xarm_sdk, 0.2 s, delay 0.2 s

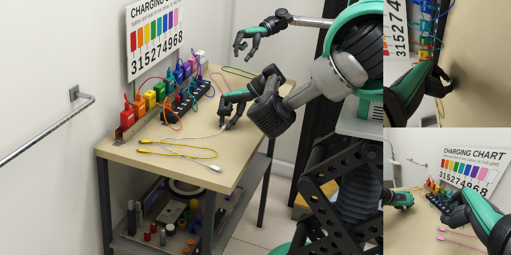R 456 -304 163, 7 62 -78, 79 45 42, 14, tips 15 26 124, 15 67 125, 6 44 74, -10 41 66, -21 39 60. L 417 -55 15, 10 58 -81, -98 18 0, 2, tips 15 -34 125, 16 -58 126, 7 -44 66, -10 -42 58, -21 -41 53. Base. Camera 17 1188 744, 33 -80 -50, -91 -40 4
right.set_servo_cartesian([456.3, -304.0, 162.6, 151.6, -27.3, 133.6])
right.set_gripper_position(125)
right.move_thumb(14.8, 26.5, 124.3)
right.move_index(15.4, 67.3, 125.2)
right.move_middle(6.3, 43.8, 74.4)
right.move_ring(-9.8, 40.6, 66.1)
right.move_little(-21.4, 39.1, 59.7)
left.set_servo_cartesian([417.4, -55.4, 14.7, -179.9, 35.9, -100.2])
left.set_gripper_position(16)
left.move_thumb(15.0, -34.1, 124.6)
left.move_index(15.7, -57.7, 126.4)
left.move_middle(6.7, -44.2, 66.1)
left.move_ring(-9.9, -41.9, 58.3)
left.move_little(-21.4, -40.6, 53.2)
base.move(0.0, 0.0, 0.0)

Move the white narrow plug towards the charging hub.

right.set_servo_cartesian([456.4, -304.0, 162.7, 151.6, -27.3, 133.6])
right.move_thumb(14.9, 26.4, 124.2)
right.move_index(15.2, 67.6, 125.2)
right.move_middle(6.1, 43.9, 74.4)
right.move_little(-20.8, 39.1, 59.1)
left.set_servo_cartesian([417.5, -54.8, 19.0, -180.1, 35.9, -100.3])
left.set_gripper_position(57)
left.move_thumb(15.9, -31.4, 124.9)
left.move_index(15.1, -61.1, 126.6)
left.move_middle(6.7, -44.1, 66.5)
left.move_ring(-9.9, -41.9, 59.4)
left.move_little(-21.2, -41.0, 52.9)
